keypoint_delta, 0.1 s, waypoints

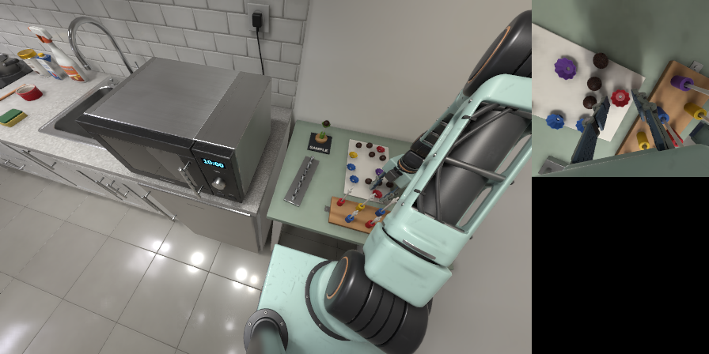R 465 684 358, 0 100 -1, 39 -1 -92, 50. Camera 722, 0 85 53, 100 0 0

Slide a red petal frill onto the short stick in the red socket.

R499502500503501501502501501
